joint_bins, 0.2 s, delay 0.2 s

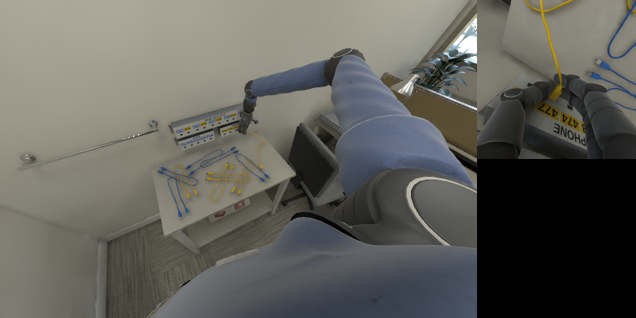R joints 89 47 -118 76 -51 -2 2, 908 -485 128, 22 0 -97, -48 87 -11, 0, tips 0 -12 175, 15 4 176, -15 14 178. Torso joints 880. Base. Head -27 51. Camera 123 -43 910, 56 -28 -78, -45 -89 0

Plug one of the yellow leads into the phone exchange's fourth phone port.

133 134 130 139 123 125 131 47 128 123 129 128 134 128 128 132 128 128 128 128 128 128 128
